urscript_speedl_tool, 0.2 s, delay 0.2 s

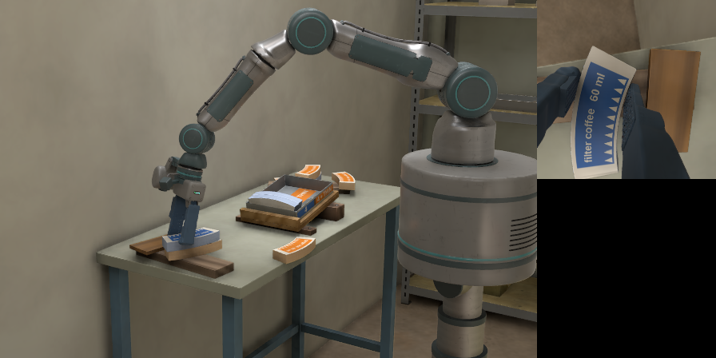R -229 637 1902, -23 96 -14, -53 -1 85, 53. Camera 704, 0 25 97, 100 -1 0

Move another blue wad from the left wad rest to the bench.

speedl(in_tool([-0.041, -0.129, -0.087, 0.21, 0.06, -0.19]), a=5)
rq_move(133)
